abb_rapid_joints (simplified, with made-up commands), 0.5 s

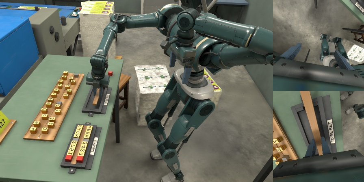R joints 91 3 -108 67 -89 76 -4, 525 8 927, 8 -8 -99, -93 35 -10, 19. L joints 17 120 22 138 -42 92 -130, 223 273 1192, 0 0 -100, 0 -100 0, 110. Torso joints 441. Base. Camera 588 894 1639, -24 -75 -62, -96 27 4
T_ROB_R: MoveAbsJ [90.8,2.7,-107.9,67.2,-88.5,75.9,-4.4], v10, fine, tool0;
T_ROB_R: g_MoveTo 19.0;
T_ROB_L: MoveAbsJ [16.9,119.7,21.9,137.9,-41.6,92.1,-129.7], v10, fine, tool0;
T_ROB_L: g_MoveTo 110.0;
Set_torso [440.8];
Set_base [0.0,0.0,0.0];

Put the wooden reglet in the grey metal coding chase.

T_ROB_R: MoveAbsJ [89.2,-0.1,-107.6,61.1,-88.4,75.4,-7.9], v50, fine, tool0;
T_ROB_R: g_MoveTo 13.1;
T_ROB_L: MoveAbsJ [16.9,119.5,21.8,137.8,-41.7,92.2,-129.7], v10, fine, tool0;
